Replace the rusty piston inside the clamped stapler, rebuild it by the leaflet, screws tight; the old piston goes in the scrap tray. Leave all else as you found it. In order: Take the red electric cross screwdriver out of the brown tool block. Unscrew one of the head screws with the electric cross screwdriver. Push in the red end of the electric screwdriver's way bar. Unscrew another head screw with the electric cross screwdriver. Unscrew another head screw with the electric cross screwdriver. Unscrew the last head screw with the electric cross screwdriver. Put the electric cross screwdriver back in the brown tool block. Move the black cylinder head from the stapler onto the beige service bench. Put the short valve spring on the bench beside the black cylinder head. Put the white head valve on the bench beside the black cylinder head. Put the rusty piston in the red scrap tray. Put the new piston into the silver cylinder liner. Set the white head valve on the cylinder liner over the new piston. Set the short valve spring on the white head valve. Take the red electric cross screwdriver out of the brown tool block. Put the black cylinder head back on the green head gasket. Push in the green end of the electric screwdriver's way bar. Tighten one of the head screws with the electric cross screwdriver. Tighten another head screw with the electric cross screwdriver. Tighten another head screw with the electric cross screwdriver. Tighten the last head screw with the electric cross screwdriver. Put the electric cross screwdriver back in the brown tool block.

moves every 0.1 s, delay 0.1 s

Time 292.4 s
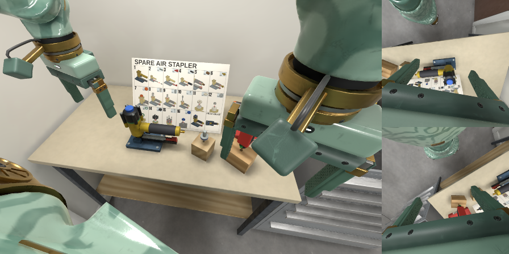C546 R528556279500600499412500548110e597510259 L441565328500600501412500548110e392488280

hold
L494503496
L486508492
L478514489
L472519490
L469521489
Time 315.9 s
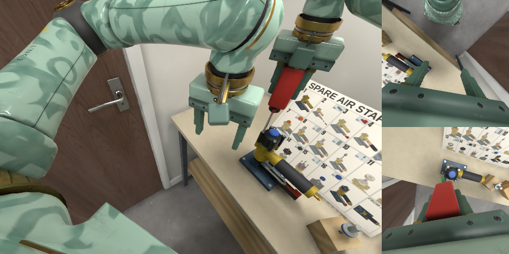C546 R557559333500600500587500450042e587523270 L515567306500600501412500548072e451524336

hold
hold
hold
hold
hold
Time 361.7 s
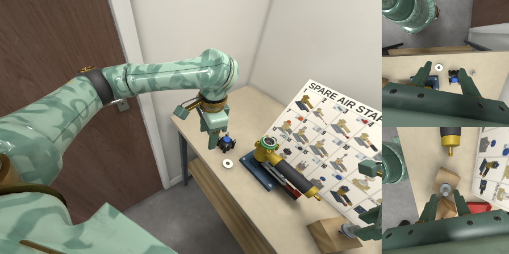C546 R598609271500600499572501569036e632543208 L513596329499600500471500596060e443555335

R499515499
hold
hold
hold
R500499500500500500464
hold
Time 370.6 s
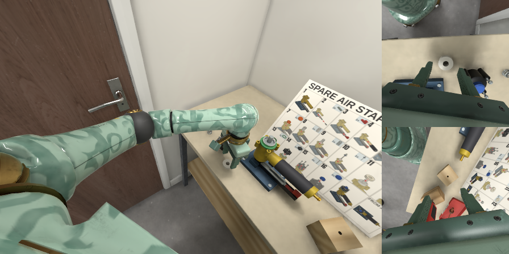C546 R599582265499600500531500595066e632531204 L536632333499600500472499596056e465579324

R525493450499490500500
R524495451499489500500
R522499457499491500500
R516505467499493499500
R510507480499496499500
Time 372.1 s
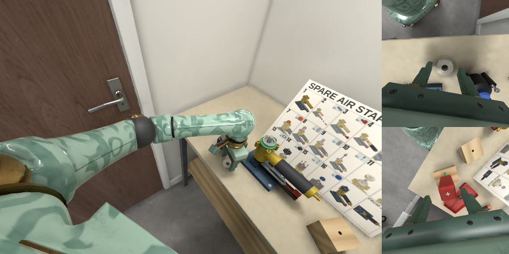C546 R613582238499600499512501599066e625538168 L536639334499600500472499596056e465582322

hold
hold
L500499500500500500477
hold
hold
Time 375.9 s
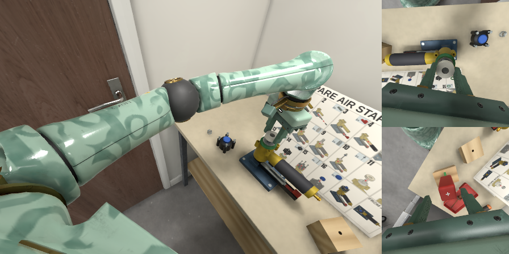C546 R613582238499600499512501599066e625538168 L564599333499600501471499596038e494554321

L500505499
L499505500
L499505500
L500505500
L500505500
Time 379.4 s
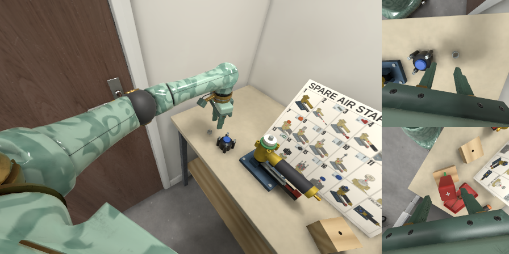C546 R613582238499600499512501599066e625538168 L526623370499600500472500596040e467567330

L488523512
L495514505
hold
hold
hold
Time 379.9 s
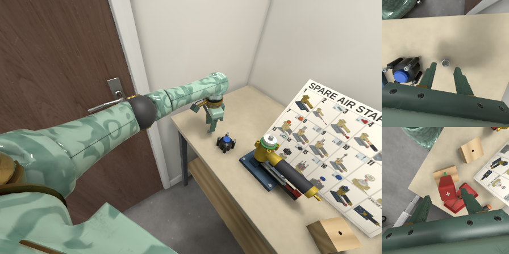C546 R613582238499600499512501599066e625538168 L521632375499600500472500596040e467570328

L499508500
L499518500
L500522500
L500520500
L500512500501500500500
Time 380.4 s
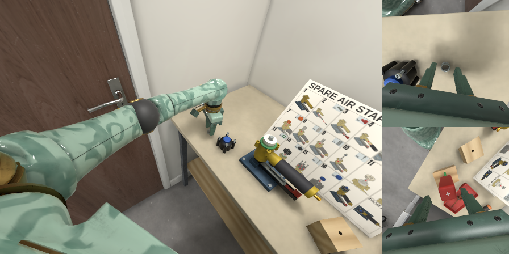C546 R613582238499600499512501599066e625538168 L521639375499600500472500596040e469572327

hold
hold
hold
L500499499500500500477
hold
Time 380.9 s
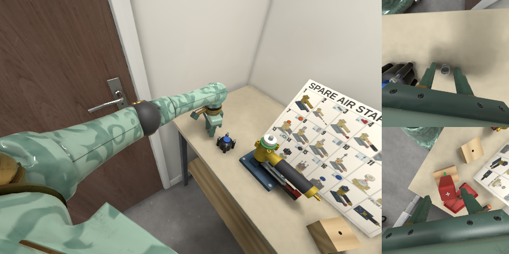C546 R613582238499600499512501599066e625538168 L521641375499600501472499596040e470573326

hold
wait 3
L500488499
L503474497
L509462491
L516455484
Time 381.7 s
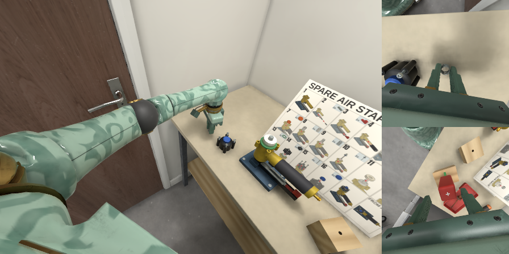C546 R613582238499600499512501599066e625538168 L522638375499600501472499596020e468572327

L521455478
L525458475
L528462471
L531465468
L534469466
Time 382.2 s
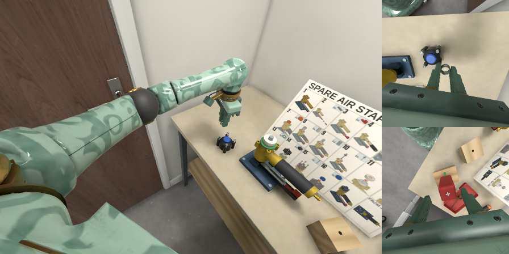C546 R613582238499600499512501599066e625538168 L534614363499600501472498596020e470565329

L535472465
L535474465
L535475465
L534477465
L533481466
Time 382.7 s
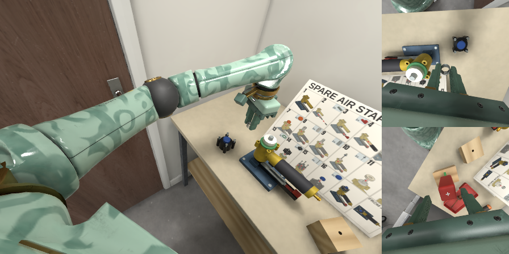C546 R613582238499600499512501599066e625538168 L552599345499600501471499596020e484556326

L525491474500500499500
L516500484
L507503493
hold
hold
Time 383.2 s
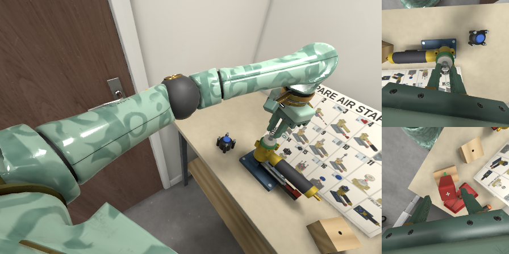C546 R613582238499600499512501599066e625538168 L564595334499600501471499596020e494552321

hold
L499505500
L499511500
L499514500
L500512500
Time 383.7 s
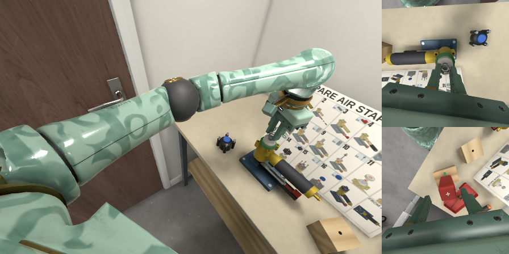C546 R613582238499600499512501599066e625538168 L564597334500600501472499596020e494554321

L500507500
hold
hold
L500501499500500500520
hold
hold
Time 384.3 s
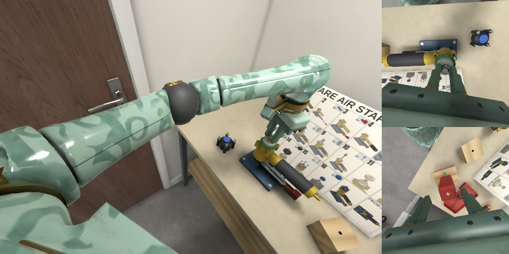C546 R613582238499600499512501599066e625538168 L564600334500600501472499596022e494555320

L499499500
R501504500500499500500 L499494500
R504512502500498500500 L499484501
R505521502500498500500 L494478505500498500532
R503529501500498500500 L484476513500495500500
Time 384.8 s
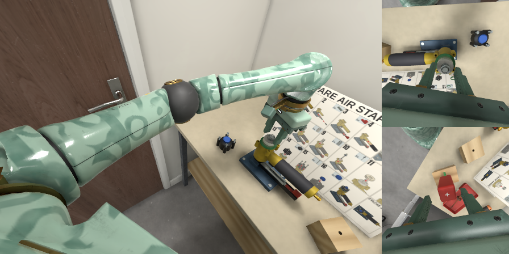C546 R614584238499600499510501599066e625538168 L564598334500600501472499596040e494554321

R501534500 L474484521500493500500
R499535500 L468497526499491500500
R499532500 L468512527499490500500
R500526500 L471527525500491500500
R500517499 L475537521500493500500e478527504
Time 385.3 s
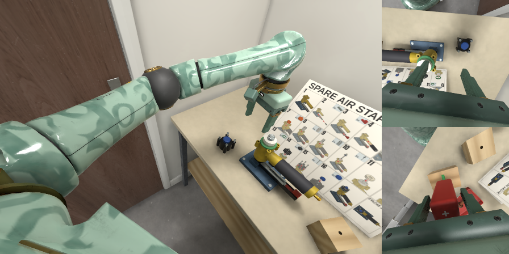C546 R615601239499600499509501600066e625540168 L551594344500600501459499591072e482552328

L478542518500494500500
L481542515500494500500
R500499500 L483540513500495500500
L486535510500496500500
L491528507
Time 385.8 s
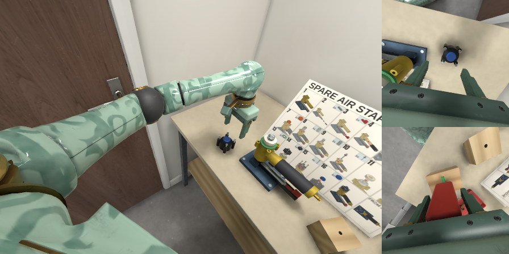C546 R615605238499600499509501600066e625540168 L540615354500600500448500586072e472565329

L496517504501499500500
L499507501
hold
hold
R499500500500500500460
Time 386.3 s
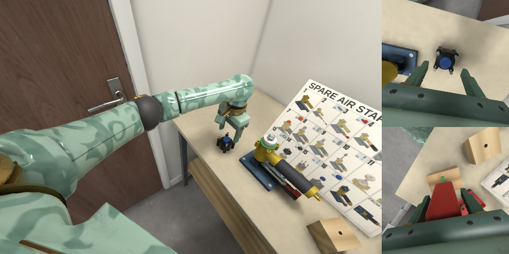C546 R615606239499600499509501600066e625540168 L537623356500600501446499584072e471569328

R499500500500500500460
R500499499500500500460
R500499500500500500490
R500499500500500500490
R500499500500500500490
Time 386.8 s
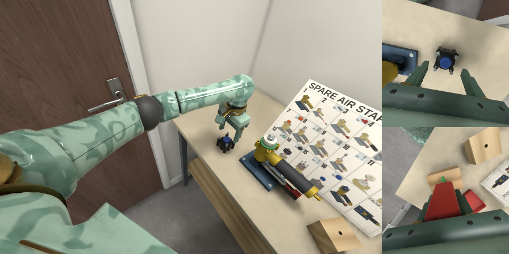C546 R614606238498600499509501600042e625540168 L537623356500600501447499584072e471569327

L499500500
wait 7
R500498500
hold
hold
R499498499501500499500 L499508499500499500500
L499517499
R500499500 L499526499
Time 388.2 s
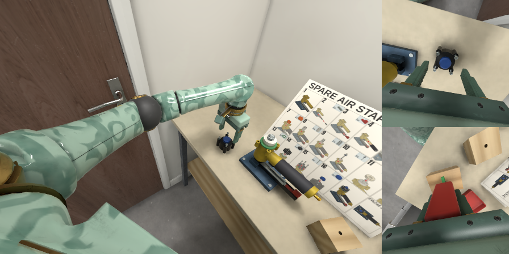C546 R614606239498600499509501600042e625540168 L537624356500600501446499584072e470570327

R500499500 L500530500
L500528500
L500520500
L499511500
hold
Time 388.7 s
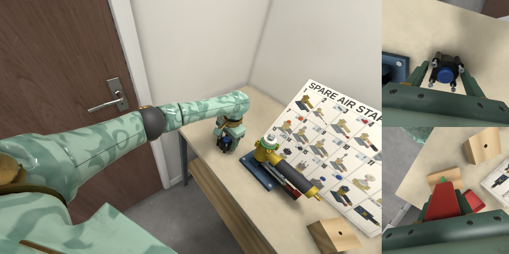C546 R614606238499600499509501600042e625540168 L537638356499600501446499584072e473575324

L499500500
L500499500500500500460
L500499500500500500460
L500499500500500500460
L499500499500500500490
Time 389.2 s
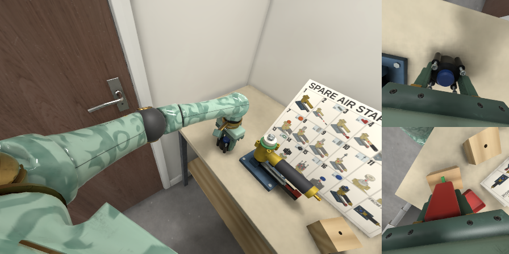C546 R614606238499600499509501600042e625540168 L537639356499600501446499584051e473576323

L499500499500500500490
L499500500500500500490
hold
hold
hold
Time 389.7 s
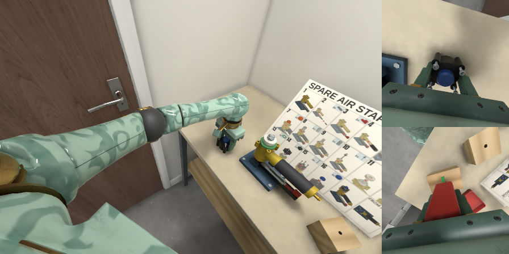C546 R614606238499600500509501600042e625540168 L537639356499600501446499584052e473576323

hold
hold
L500489499
L501476499
L505462496
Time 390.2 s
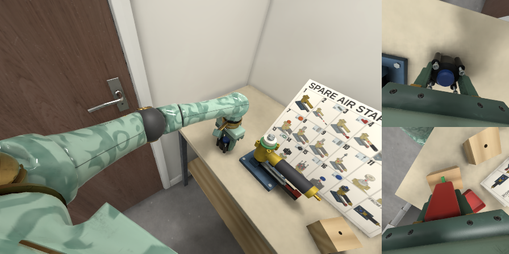C546 R614606238499600499509501600042e625540168 L537638356499600501446499584052e472575324

L510453491
L515448487
L518449484
L520449482
L520449482
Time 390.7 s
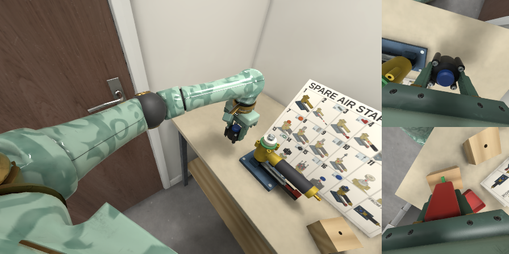C546 R614606238499600499509501600042e625540168 L543615351500600501446499584052e474566328

L520449483
L521451482
L522455481
L523462480
L523482480
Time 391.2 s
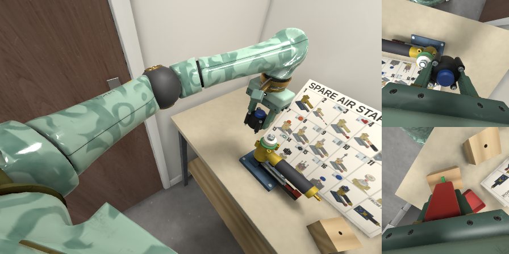C546 R614606238499600499509501600042e625540168 L554589342500600501446499584052e485549327

L520503482
L515517486
L510520491
L505516495
L502509498
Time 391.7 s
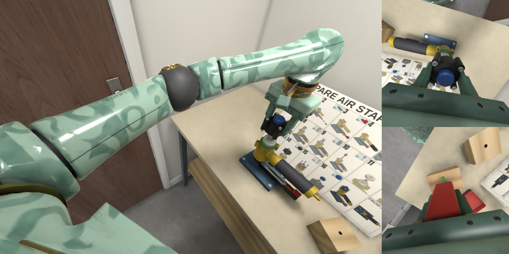C546 R614606238499600499509501600042e625540168 L564590334499600501446499584052e494548322

L500505500
L499504500
L499502500
L499500500
hold
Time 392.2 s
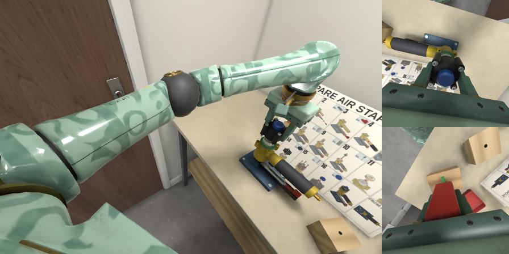C546 R614606238499600499509501600042e625540168 L564594333500600501446499584052e494550321

hold
L499501499
L500503499
L500506500
L499508500
L499508500
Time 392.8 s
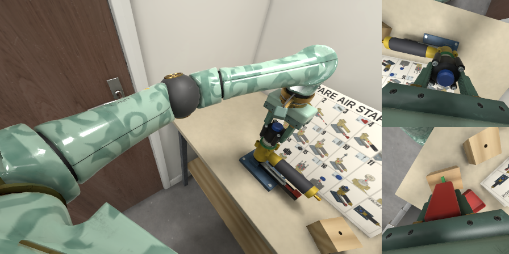C546 R614606238499600499509501600042e625540168 L564596333500600501446499584052e494551321

L499507499
L500503499
hold
hold
L499499500
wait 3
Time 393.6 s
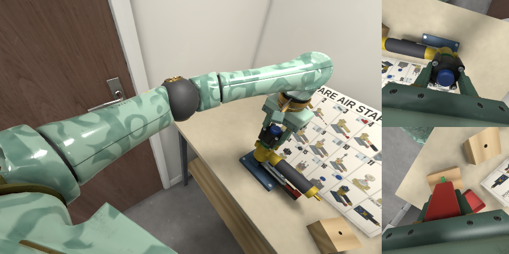C546 R614606238499600499509501600042e625540168 L564599334500600501446499584052e494553321

hold
hold
L499502500
L500505500500501500500
L500504500
L500501499
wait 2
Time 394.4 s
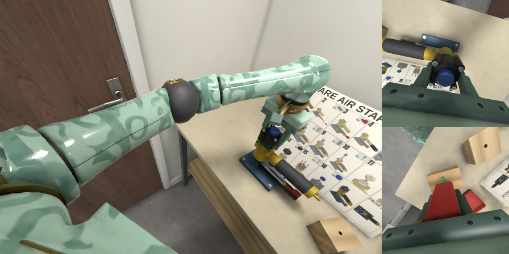C546 R614606238499600499509501600042e625540168 L564601334500600501446499584052e494554320

hold
L499500500
L499502500
hold
L500499499500499500500
L500498499
hold
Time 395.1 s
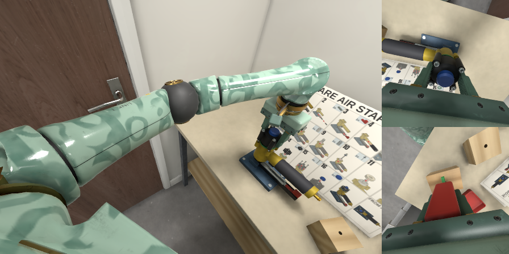C546 R614606238499600499509501600042e625540168 L564602334499600501446499584052e494555320

hold
L499502500500500500508
L499505500
L499504500
L500503499500501500500
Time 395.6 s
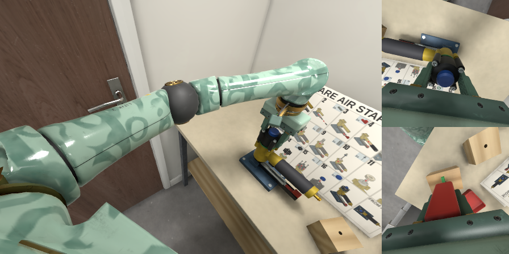C546 R614606238499600499509501600042e625540168 L564602334500600501445499584052e494555320

hold
hold
L500499500500500500500
hold
hold
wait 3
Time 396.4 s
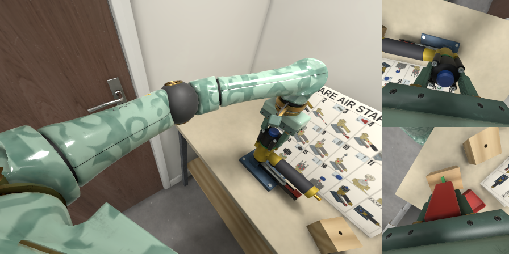C546 R614605238499600499509501600042e625540168 L564602334500600501446499584052e494555321

hold
hold
L499499500500500500520
hold
hold
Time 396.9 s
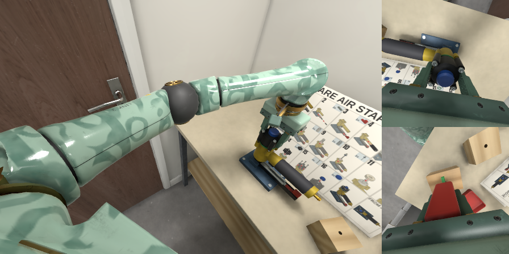C546 R614606238499600499509501600042e625540168 L564602334500600501446499584069e494555320

hold
R500496500
R500487500
R500477500
R499469500
R499464500
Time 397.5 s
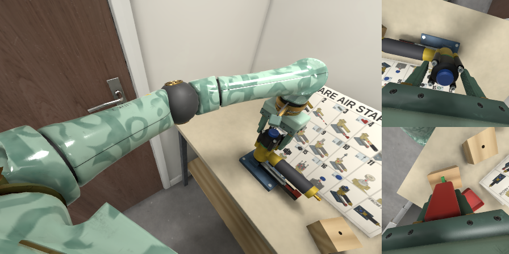C546 R614602238499600499509501600042e625540167 L564602334500600501446499584072e494555320

R499463501
R497466505
R491469519499501500500
R485471532500502500500
R480476541500502500500
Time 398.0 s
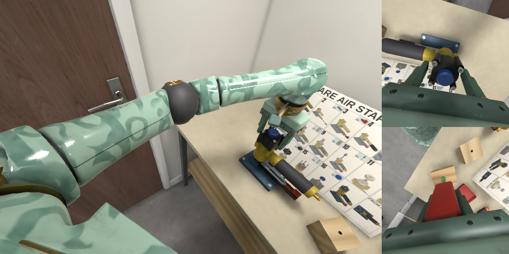C546 R614585240499600499509501600042e627537172 L564602334500600501446499584072e494555321

R478480545500502500500 L500498500
R478482546500502500500e506482555 L500490499e501499499
R478482546501502500500 L500482498e501490502
R478482546501503500500 L499473498
R478483547501503500500 L498468500500500498460
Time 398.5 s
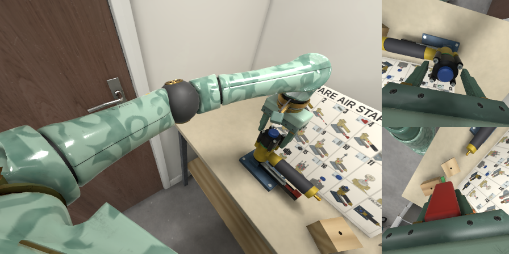C546 R602573265499600498513502599042e631528201 L564599333500600501446499584072e494553321

R478483547501502500500 L496466501497501490460
R478483547501502500500 L494468501495501481460
R477482546501502500500 L491473502493500474468
R478482546501502500500 L489477502493500471500
R479483546501503500500 L489478502493501470500
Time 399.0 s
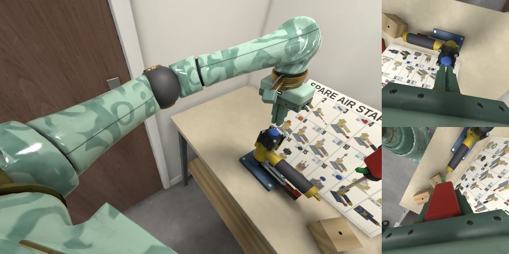C546 R591564290499600498518502598042e625521228 L562582334524597495449517584000e481552329

R479483546 L490479502492501470500e457540501
R479483547501502499500 L490479502492501470500e462542495
R479483547501503499500 L490479502493500471500e467541490
R479485546 L494479501493500472500
R481489542501502500500 L500481499494500474500
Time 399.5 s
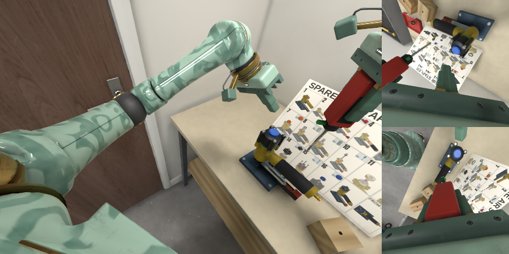C546 R580556313499600498521502598042e608514251 L558572335567573484466548581000e459571329

R486496532 L508486497496500481500
R492502520 L513492496497500489500
R498503509 L511496497498500495500
R502500503501501500500
R501498500
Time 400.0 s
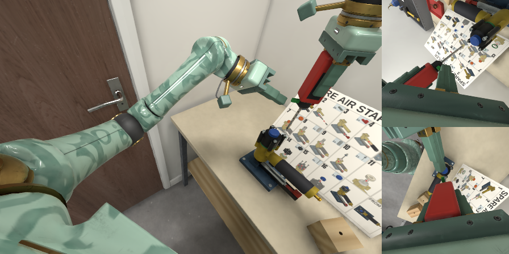C546 R572554330499600498524502597042e593513263 L560565334587545479486563576000e457582324

hold
L501499499
L505498498
L508498497
L510498497
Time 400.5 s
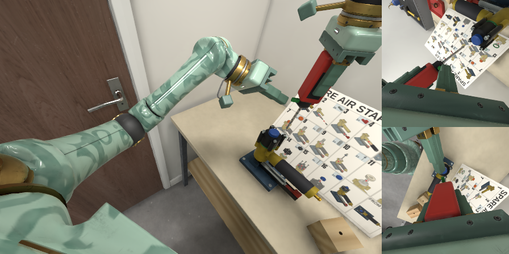C546 R572554330499600499525501597042e593513263 L561565334587545479486563576000e458582324

L510498497
L508498497
L505499498
hold
L498500500
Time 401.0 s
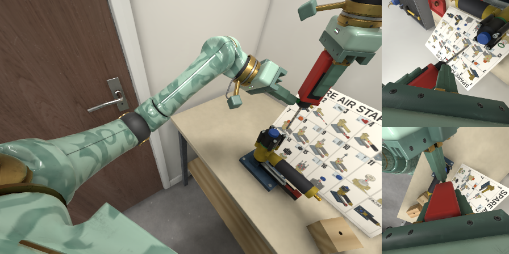C546 R573554330499600499525501597042e593513263 L566564333587545479486563576000e462581324

L491500501
L486500502
L490499502
hold
hold
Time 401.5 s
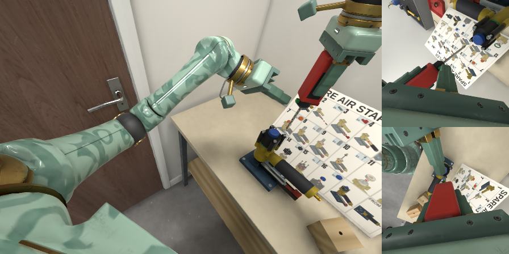C546 R572554330499600499525501597042e593513263 L562564334587545479486563576000e459581324

hold
hold
L497499500
L487501502501500502500
L475504505502500506540
